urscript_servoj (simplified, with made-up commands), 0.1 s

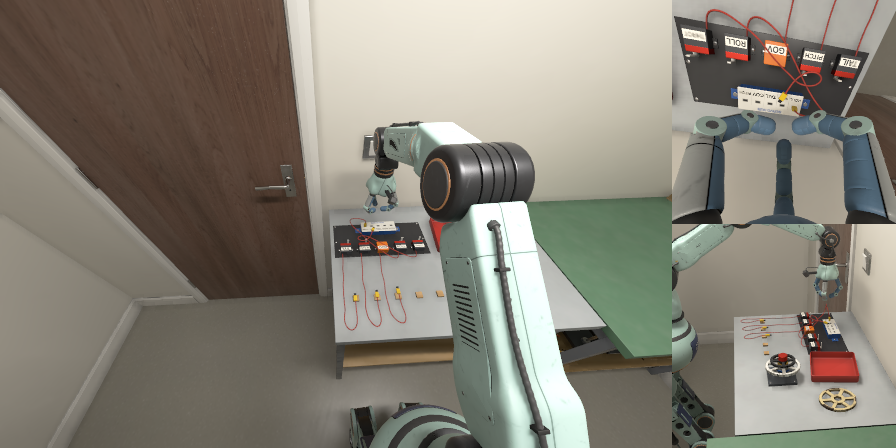R joints -3 41 66 0 66 -66, 612 28 144, 0 0 -100, 36 93 0, 21, tips 0 -19 133, 16 9 133, -16 9 133. Torso joints 287. Base. Camera 51 205 688, 68 -4 -74, -6 -100 0
servoj([-0.0439, 0.7211, 1.1550, -0.0021, 1.1439, -1.1553])
rq_move(217)
set_thumb([0.000, -0.019, 0.133])
set_index([0.016, 0.009, 0.133])
set_middle([-0.016, 0.009, 0.133])
set_torso([0.287])
set_base([0.000, 0.000, 0.0000])

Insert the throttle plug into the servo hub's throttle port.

servoj([-0.0452, 0.7352, 1.1473, -0.0022, 1.1369, -1.1540])
set_index([0.016, 0.010, 0.132])
set_middle([-0.016, 0.010, 0.132])
set_base([0.000, 0.000, -0.0001])
